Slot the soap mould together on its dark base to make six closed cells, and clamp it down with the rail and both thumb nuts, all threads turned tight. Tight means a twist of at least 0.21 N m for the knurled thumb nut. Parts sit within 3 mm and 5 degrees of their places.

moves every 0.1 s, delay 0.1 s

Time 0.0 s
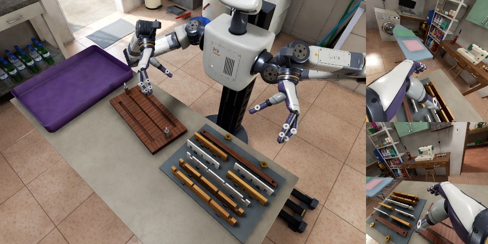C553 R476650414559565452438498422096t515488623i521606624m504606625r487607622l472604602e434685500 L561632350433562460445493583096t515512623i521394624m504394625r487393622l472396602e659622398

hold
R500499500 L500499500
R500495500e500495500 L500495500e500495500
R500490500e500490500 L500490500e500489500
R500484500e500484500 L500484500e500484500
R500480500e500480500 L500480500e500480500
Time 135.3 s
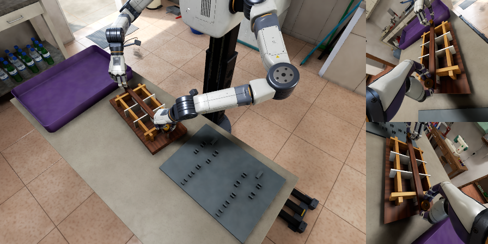C553 R425695462499600501510501400032t515523624i524570625m506570625r490541566l479539560e425658567 L481695393501600500592499462030t515476624i524431625m506431625r490458560l478459555e579627389

R499499500500460499500 L500500502501460501500r500501505e517515508
R499500500500458499500 L500500502501458501500l501501503e513532514
R500500500500455500500 L500500500500455500500l500500502e507545519
R500500499500451500500 L499500498499451500500e497550522
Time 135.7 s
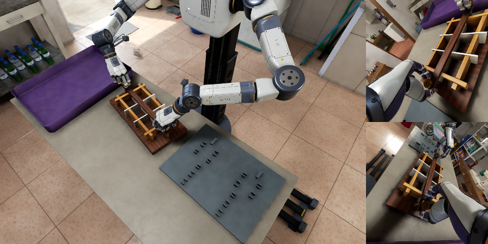C553 R425695462500600500561500421032t515523624i524570625m506570625r490540566l479539560e419653561 L481695394500600501599500516032t515476624i524430625m507430626r490460566l479461558e586631391

R500500499500447500500 L500500498499445500500l500500501
R499500499500444499500t500505500i500495500m500496501 L500500499500443500500t500495500i500504500m500506500
R500500500500447500500 L499500499500446500500
R500499500501456500500t500505500i500495500m500495500 L499500500500456499500i500504500
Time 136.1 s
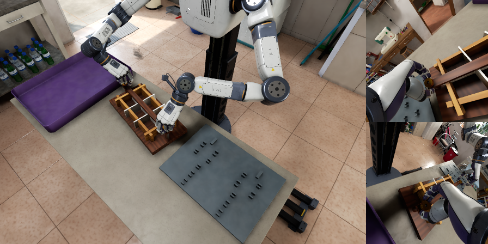C553 R425695462500600499596500473030t515524624i524569625m506569625r490540566l479539560e415652544 L481695393499600501569500572030t515476624i524431625m507431626r490460566l479461559e582649399

R500500500501469500500t500506499m500497499l500500499e496489472 L500500501500468499500i500501500m500502499
R500500500501483500500t501515496i499494498m500494497r500500497l500500498 L501500501500483499500t501489497i499504499m499505497r500500499l500500499
R500500500500499501500l501500497e496493499 L501501501499499499500t502481494i499508498m499510496r500500497l501500497
R501500500500514501500t500514496i499494498m500493498r500500497 L501501500499514499500
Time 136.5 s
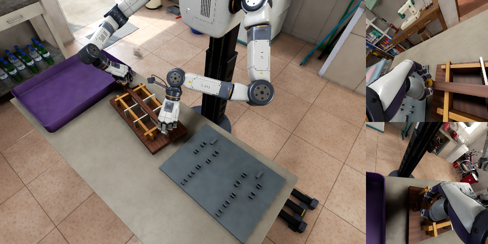C553 R424695462501600500598499518021t516529624i524564625m506565625r490540565l479539559e414648533 L480695393498600501530500595022t515471624i524435625m507434625r490460566l479461559e571656403

R501500500500530500500r500500497l501501497 L501500500500529499500t501485496r500500497l501499497
R501500500500542500500r500500497 L501500500500542499500t500487496r500500497l501499498
R501500500500552500500r500500497l500500498e506510546 L501500500500553500500t500485496l500500498e535469484
R501500500500555500500t500511497i499496499m499494498r500500497l500500498 L501500500500557500500r500500497l500500498
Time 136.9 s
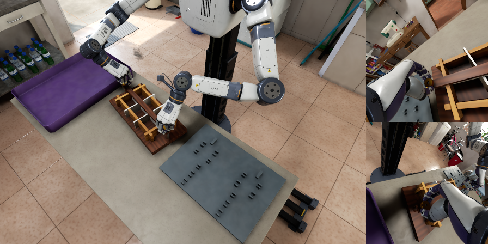C553 R425695462500600500597500475019t516529624i524563625m507564625r490540561l479540555e413649541 L481695393500600500567500574019t516470624i524436625m506435625r490460561l479460555e579651401

R500500500500552500500t500510497i499497499m499495498l500500498 L501500500501552501500t499485495l500500498e519464483
R500500500499548500500r500501498l500501498 L500501500501548501500t499487496r500499497l500499498
R499500500499545500500t501509498r500501498l500501498 L500501500501545501500t499489497i499505499m500507498l500499498
R500500499499543500500e516511525 L500500500500544500500t499490497r500499498
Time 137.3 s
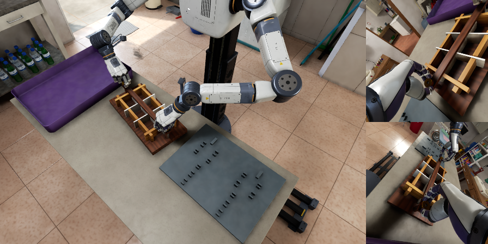C553 R425695462500600500558500418020t515529624i523563625m506565625r490541558l479540553e416651559 L481695393500600500599500513019t515470624i524436625m506435625r490460558l479460553e587638394

R500500499500544500500t501510497r499501499l500501499e524523518 L500500500500544500500i499504499r500499498l500499499
R500500500500546500500 L500500500500546500500t499492498l500499499
R499500500500548500500e528527504 L500500500500548501500i500503499m500506498r499499499
R499500500500552500500t500511497i500495499m500493498r500502499 L499500500500553501500t499492498r499498499
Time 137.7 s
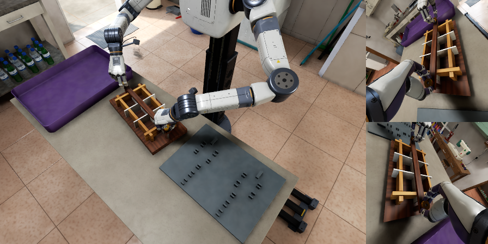C553 R425695462500600500500500400020t516530624i523563625m506565625r490541557l478541551e424657567 L481695393500600500589500454020t515470624i523436625m506435625r490459556l478458551e582634391

R499500500500556500500t500512497 L499501500500556500500
R499500500500558500500i499494499m500492497 L499501501500558500500
R499500500501554501500 L499500501500553500500
R499500501501543501500t500506498i499497499m500496498 L499500501500543499500t500495499i500501500m500503499
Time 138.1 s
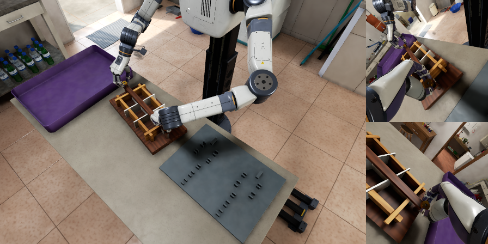C553 R425695462501600499432500427019t515530624i524563625m506565625r490543556l478541551e438671561 L481695393499600500533501406020t514471624i524437625m506436625r490457556l478458551e564635391

R499500501501530501500t500501500i501500500m499500500 L500500501499530499500t500499500i500499500m500499500
R499500502501515500500t500498500i501502500m500502500 L500500502499515499500t500501500i500498500m500497500
R500500502501500500500t500497500i500504500m500504500 L500500502499500500500t499503500i500496500m500495500
R500500501500484500500t500496500i500505500m500505500 L499501501500485500500t499503499i500496500
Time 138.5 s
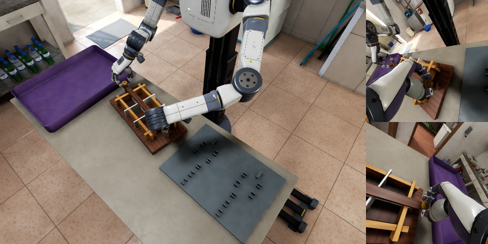C553 R425695462500600500411500455023t516528624i525565625m506566625r490543556l478541551e447678551 L481695393499600501499501400024t515474625i524435625m506434625r490457556l478458551e552634393

R500500500500468500500m500503500 L500501500500469500500m500497500e529502495
R500500500500456500500r500499501l500499501 L500501500500456499500
R500500500500447500500i499501500r500500503l500499504 L501500499500447500500
R500499500499444500500t500499500i499501500r500499505l500499503 L501499499500444500500i500499500m500499500r500501502l500501501
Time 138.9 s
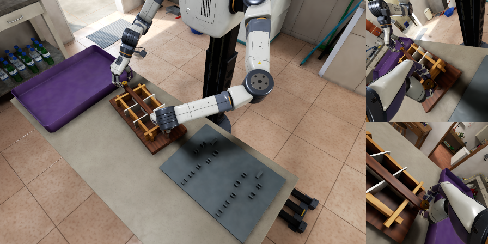C553 R425695462500600501440501420030t515524624i524569625m506570625r490542557l478541552e440673559 L481695393500600500542500409030t514476624i524432625m506430625r490457556l478458551e562635391

R500499500499445499500r500499503l501499506 L501499499500445501500t501501501r500502506l501503503e547496500
R500499500499449499500i500501500r500498506 L500499500500448501500i500499501r500501504l500501504
R499499500499452499500l501499504 L500500500500452501500i500499501r500503504l500501503
R499499500499454499500r500499504l500500502 L500500501500454501500r500502504l500500502e524509508
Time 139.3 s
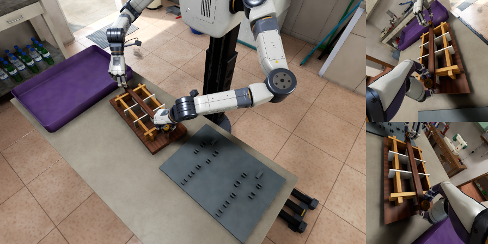C553 R425695462499600501508501400031t515524624i524570625m506570625r490541563l479539558e425659567 L481695393501600500592499461032t515477624i524430625m506429625r490459560l478460554e580634391

R499499499499454499500r500500502 L499500501500455501500l501500502e517527516
R500500499500451499500 L499500501500452501500e509545525
R500500499500448499500 L499499499500448500500r500500502l501500502e499547527
R500500499500445499500 L500500498499444500500r500499502l500500502
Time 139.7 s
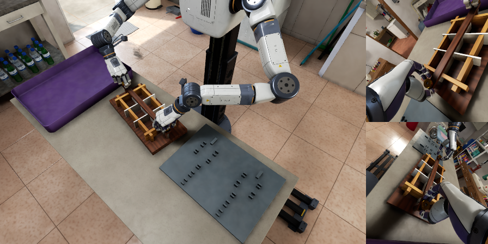C553 R425695462499600500567501426032t515524624i524570625m506570625r490540566l478539559e418653560 L481695394500600501597500523032t515477625i524430626m506429625r490461564l479460557e587643397

R500499499500442499500t500504500i500495500m500496500 L500500498499442500500t500495500i500506500m500505500l500501503
R500499499500445499500m500495500 L500500500499444500500t500494500
R500499499500451500500t500504500i500495500m500495500 L500499500499450500500m500505500
R500500500501464500500t500501500i500499500m500499500 L500499500499463499500t500497499i499503499m500501499
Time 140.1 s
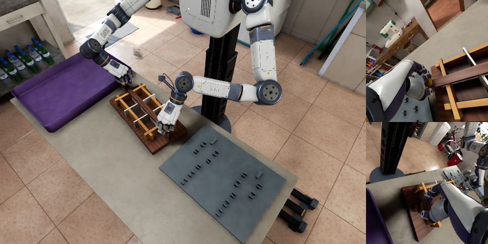C553 R424695462500600499600500491025t515527624i524566625m506566625r490540566l478539559e415651541 L481695393499600501554500584024t515472625i524434626m506433626r490460566l478461560e580658406

R501500500501477500500t500511497i499496498m500496498r500500499l501500499e495489480 L501500500500477499500t501493498i499505498m500504498r500500498l501499498
R501500500501493500500t501520493i499491497m500492496r500500497l501500497 L501500500500493499500t501488496i499507497m500506497r500500497
R501499500500507501500t501517495i499493498m500494497 L501500500499507499500t501487496i499508498l501499497
R501499500500524501500t501516495i499492498m500494498r500500497l501500497 L501500500499524499500t501489497m500504499r500500497
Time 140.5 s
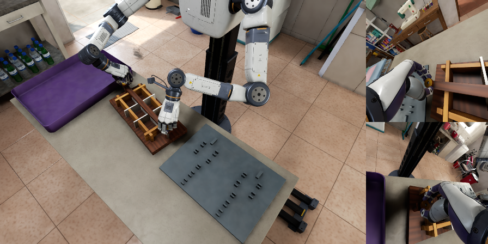C553 R424695462500600500599500517020t516529623i524564625m506564624r490540564l479539558e413647533 L480695393499600501531500595020t515470624i524435625m506435624r490460564l479460558e571663410

R501499501500538500500t502519494i498491497m500492497r500500497l501500498 L501499500500538500500t501488497m500504499r500500497l501500498e531479484
R501499500500549500500t502518494m500493497l500500498 L501500500500549500500t501486496i498508498m500505499l500500498
R501500500500555500500t503522493i499489497m499490497r500500497l500500498 L501500500500556500500t501485495i498509497m500506498r500500497l500500498
R501499500499555500500i499489497l500500498e509506549 L501500501500556500500t501483495i498511497m500507498l500500498e525464479
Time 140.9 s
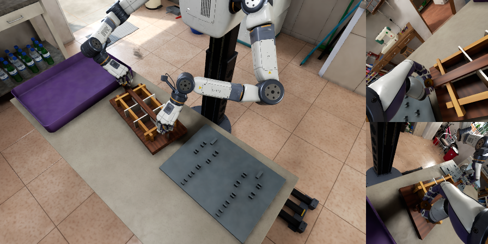C553 R424695462500600500596500473020t515529624i523564625m506564624r490540561l479539555e414649544 L481695393500600500569500572020t515470624i524436625m506435624r490460561l479460555e581656405

R500499500499552500500r500501497l500501498 L501500501501552501500t501484496r500499497l500499498
R500500500499549500500t503520494i498491498m500492497l500501498 L500500500501549501500t501486496i499510497l500499498
R500500500499547500500t503516495i498492498m500494497e514509530 L500500500501547501500t501487497i499509498m500506498r500499498l500499498
R501500500499547500500t502512496i499494498m501496498r499501499l500501499e524522521 L500500500500547501500t501491497i499507498m500504498r500499498l500499498
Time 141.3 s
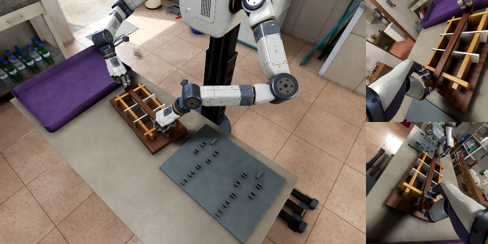C553 R425695462500600500547500412019t515530624i524564625m506564625r490541558l479540552e417651561 L481695393500600500600500500019t515470624i524436625m506435625r490459558l478459552e587644398

R500500500500549500500t501510498i499495499m500496499r499501499l500501499e529529513 L500500500500549501500t500492498i498506499m500504499
R500500500500551500500t501509498m500497499 L500500501500552500500t500494498i499505498m500503499r500499499
R500500500500554500500t502511497i499494498m500495498r500501499l500501499 L500500501500554500500i499505499r500498499
R500500500500558500500t502510497m500495498 L499500501500558500500t500495499m501502499r499499500
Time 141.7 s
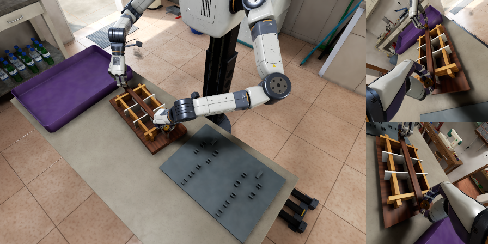C553 R425695462500600500482500402021t515529624i524565626m506565625r490542557l478541551e427660567 L481695393500600500578500438020t515471624i524436625m505435625r490458556l478458551e579641394

R500500500500558500500i499495498r500501499 L499500501500557500500i499503499r500500501l501500501
R500500500501553500500i499494499 L500500501500552500500t501493499i499504499e449488498
R500500501501542500500t501505499i499497500m500498500 L500500501500542500500t500496499i500502500m500501500
R500500500501529501500t499500500i500499500m501500500 L500500500500529500500t499499499i500499500m499500500r500499499l499500499
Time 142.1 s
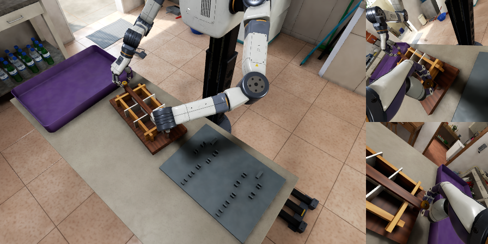C553 R425695462501600499425500434021t515529624i524565625m506564625r490543556l478542551e442674558 L481695393499600500524501403021t515472624i524437625m506436624r490458557l479458552e559639394

R500500501501516501500t500498500i500502500m500502500 L500500501499517499500t499501500i500497500m499498500
R501500501501507500500t500496500i500504500m500505500 Lt499503500i500495500m500496500l500500499
Ri500504500 Lt499503500i500495500m500495500
Rr500499501l500500501 L499500500500500500500m500498500
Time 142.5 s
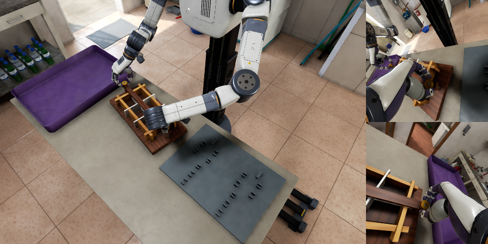C553 R425695462500600499410500457025t515526624i524567626m506566625r490543556l478542551e447678550 L481695393500600500495500400026t515475624i524434625m505434625r490457556l478458551e551637394

Ri500502500r500498504l501498503
Rt500499500m500501500r500499504l501498506 L500500499i500497500r500501501l500501501
R500500500500499500500r500499507l500499503 L500500499500499500500i500498500m500499500r499500503l500501503
R500500500500494500500l501498503 L500500500500494500500r500501505l501503504
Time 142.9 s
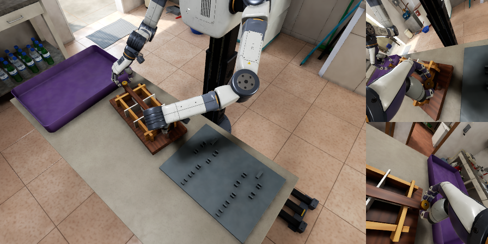C553 R425695462500600500409500458031t515524624i524570626m506570625r490541559l478540554e447679550 L481695393500600501495500400030t515476624i524431625m505431625r490457556l478458551e551637394

R500500500500487500500r500499505l501498503 L500500500500487500500m501499500r500503505l501502505
R499500500500474500500r500500502 L501500500500474500500r500502505l501501503e526502496
R500500500500461500500r500500502 L501501500500461500500r500501505l500500502
R500500500500450500500l500501501 L501500500500450500500l500500502
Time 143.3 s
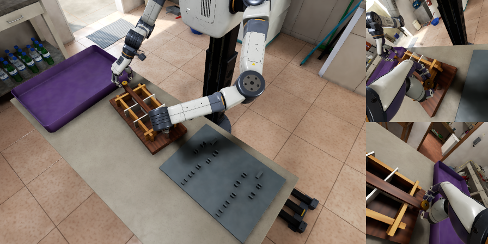C553 R424695462500600500423500437032t515524624i524570626m506570625r490540565l479538558e444676555 L481695393500600500520500402032t515476624i524429625m506430625r490460563l479461556e555638393

R501500500500443500500 L501500500500444500500m500499501
R499499501499443500500l500501501 L500499500500443501500r500500501l501500502
R499499501499445499500 L500500500500445501500e546497502
R499499500499447499500 L500500500500447501500e538500505
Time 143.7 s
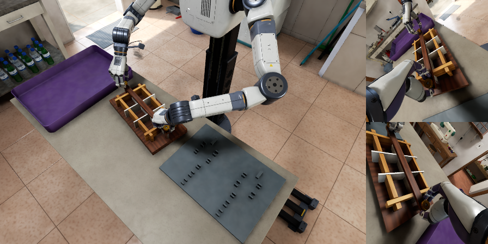C553 R425695462499600501486501401032t515524624i524570626m506570625r490540566l479539559e429663566 L481695393501600500581499441032t515476624i524429625m506429626r490460566l479461558e575640393

R499499499499448499500e478480487 L500500501501448501500l500500501e529515513
R499500499500449499500 L499500501500448501500e518536524
R500500499500446499500 L500500500500446501500t501500500e507548533
R500499499500443499500 L500500499499442500500
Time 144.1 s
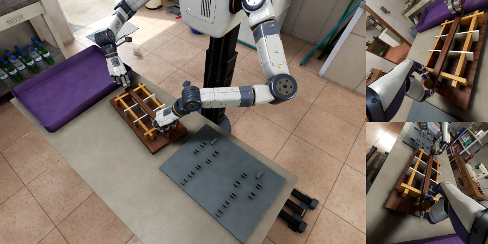C553 R425695462499600501554501416032t515524624i524570626m506570625r490540566l479539559e420654563 L481695393500600501600500507032t515476624i524429625m506429626r490460566l479461559e586645398

R500499499500440499500 L500500499499439500500
R500500500500441499500t500504500i500494500m500495500 L499500499499441500500t500496500i500505500m500506500
R500500500500446499500 L499500499499446500500
R500500500501454500500t500504500m500495500 L500500500499453500500t500496500i500505500m500506499
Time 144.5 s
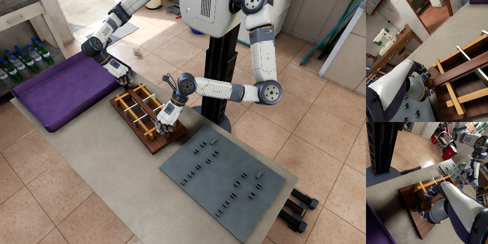C553 R425695462500600499595500470030t515524624i524569626m506569625r490540566l479539559e415651545 L481695393499600501571500570030t515476624i524430625m506430626r490460566l479461560e581661409

R500499499501467500500m500499500 L500500501499466499500t499500500i500501500m500502499
R500499500501481500500t501511497i499494498m500495498r500500498l500500499e496491482 L500500501500481499500t501491498i499505499m500505498r500500499l500500499
R500500500501497500500t502522493i498489496m500491496r500500497l500500497e494491498 L500500500500497499500t502482494i498509497m499510496r500500497l501500497
R500500500500512501500t501520494i499491497l501500497e495495511 L500500500500512499500t503477492i498512496m499512495
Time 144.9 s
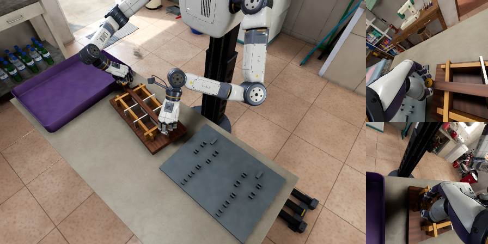C553 R425695462501600500598499517022t516527624i524563625m506565625r490540566l479539559e414649533 L481695393499600500531500595023t515472624i524435625m507435625r490460566l479461559e570668416

R501499500500528501500t501518495i499491497m499491497r500500497 L501499500499528499500t501486496i499506498m500508497r500500497l501499497
R501499500500541500500t501517495m499492497r500500497l501501498 L501499500499541500500t501487497m500507498r500500497l501500497
R501500500500552500500t501515495i498492498l501500498e506510546 L500500501500552501500t500487496r500500497l500500498
R500500500500557500500t501514496i499493498m500494498r500500497l500500498 L500500501500557501500t500486496i499507498r500500497l500500498
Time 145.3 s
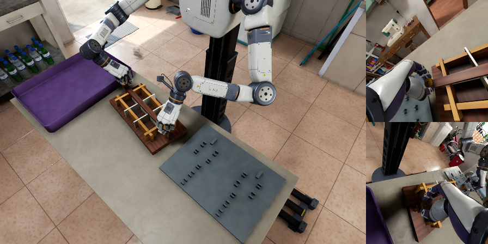C553 R425695462500600500597500477019t516529624i524562625m506564625r490540561l479540555e413648541 L481695393500600500566500575020t516471624i523435625m506436625r490460561l479461555e577664412

R500500500499556500500t501512496i499494498l500500498 L500499501500557501500e524463473
R500500500499553500500t501512497i499495499r500501497l500500498 L500499500500554501500m500508497r500499497l500499498
R500500500499550500500t501511497m500495498l500501498e511503535 L500500501501551500500e500469478
R500500500499550500500r500501498e522518527 L500500501501551500500t500488497m500507497l500499498e490468478
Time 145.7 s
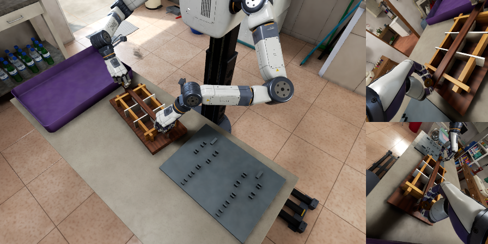C553 R425695462499600500563501422019t515529624i524562625m506564625r490540559l479540553e416651559 L481695393500600499598500519020t515471624i523435625m506436625r490460559l479460553e587651402

R500500500500551500500t501510498l500501499e528527518 L500500501501551500500i500506499r499499498
R500500501500554499500t501509498i499496499m500496499r499501499l500501499 L500500500500552501500
R499500501500556500500t501508498e533533498 L500500501500555501500t500488497r500499499l500499499
R499501501500558500500t501507498r500501499 L500500501500558500500t500489497i499505498m500506497r500498499
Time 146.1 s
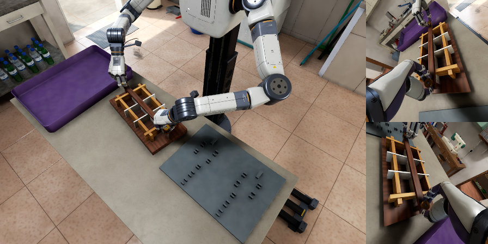C553 R425695462500600500488500401020t515529624i524563626m507565625r490541557l478541551e426659567 L481695393500600500582500443020t515471624i524436625m506436625r490459556l478459551e580643396

R499501500500558500500t501506499r500501499 L500500501500559500500t500493498i499503499m500504498
R499500501501555500500t501505499i500496499m499496499 L500500501500555500500t501494499i500501500m500504499e447489498
R500500501501546501500t500504499i500498499m500498499 L500499501500545500500t501496499i500501500m500502499
R500500501501533501500t500501500i500499500m500499500 L500499501500532499500t500498500m500501500r500501500
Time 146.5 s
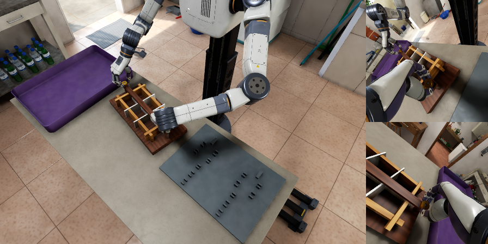C553 R425695462501600499428500430020t516528624i524563626m506565625r490542556l478542551e441673559 L481695393499600500528500404021t514472624i524436625m506436625r490457556l478458551e560641394

R501500501501518501500t500499500i499502500m500502500r500499500 L500500502500519499500t499501500i500499500m500498500
R500500501501502500500t500497500i499504500m500504500 L500500502500503500500t499502500i500496500m500496500
R500501501501487500500t500496500i499505500m500505500 L500500501499488500500t499503500i500495500m500495500
R500500501501472500500t500497500 L500500500499471500500
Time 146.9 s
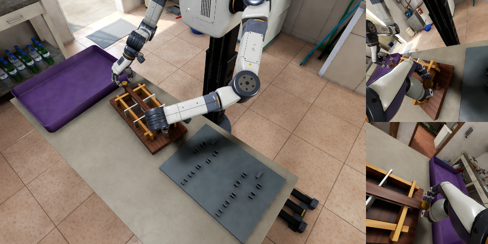C553 R425695462500600500412500452026t516526624i523566626m506568625r490541556l478542551e447678551 L481695393499600501501501400027t514475624i524434625m506433625r490458556l478458551e552638395

R501500501500459500500i500504500r500499502l500499501 L500500500500458500500t500501499
R500499500500448500500r500499504l501497503 L501500499500448500500e551507499
R500500500499442500500r500501505l501498505 L501500499500443500500t501500500i500499500m500499500r500502503l501502502
R500499500499442499500r500500506l500499503 L500499499501442501500r500501506l501502505
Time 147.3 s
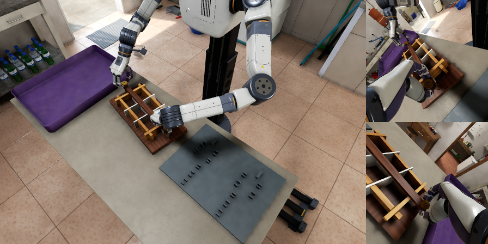C553 R425695462499600501453501412031t516524624i523570626m507570625r490540559l479539553e437670562 L481695393500600499556499417031t514477624i524431625m506431625r490458556l478459551e566642394

R500499500499444499500l500500502 L500499500501443501500r500501505l500501504
R499499500499447499500t499499500r500499503l500500502 L500499500500447501500l500501503e536507509
R499499499499448499500r500500502 L499500501500448501500r500500502l500500503e526523518
R499499499499447499500r500500502 L499500501500447501500r500500502l500500503e514543531
